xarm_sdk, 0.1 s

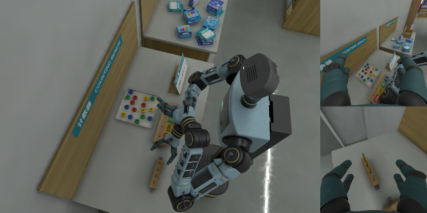R 373 193 199, 39 68 -62, 87 -50 0, 97, tips 19 -56 131, 19 57 132, -19 57 132, -19 -57 132. L 359 59 574, 47 -82 -33, -88 -48 -7, 112, tips 19 66 131, 19 -66 131, -19 -66 131, -19 66 131. Base. Camera 353 531 1399, 6 -46 -89, -98 -19 3
right.set_servo_cartesian([373.0, 193.2, 198.6, 180.0, -51.9, 59.9])
right.set_gripper_position(736)
right.move_thumb(18.6, -56.1, 131.4)
right.move_index(18.6, 56.8, 131.5)
right.move_middle(-18.6, 56.9, 131.5)
right.move_ring(-18.6, -56.8, 131.5)
left.set_servo_cartesian([359.0, 59.1, 574.4, -168.8, -70.2, -71.9])
left.set_gripper_position(850)
left.move_thumb(18.6, 66.1, 131.0)
left.move_index(18.6, -66.2, 131.0)
left.move_middle(-18.6, -66.2, 131.0)
left.move_ring(-18.6, 66.2, 131.0)
base.move(0.0, 0.0, 0.0)

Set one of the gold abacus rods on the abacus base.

right.set_servo_cartesian([380.6, 207.2, 162.9, 180.0, -51.9, 59.9])
right.set_gripper_position(602)
right.move_thumb(18.6, -45.0, 131.4)
right.move_index(18.6, 45.8, 131.5)
right.move_middle(-18.6, 45.9, 131.5)
right.move_ring(-18.6, -45.8, 131.5)
left.set_servo_cartesian([359.2, 59.8, 574.4, -168.7, -70.2, -72.1])
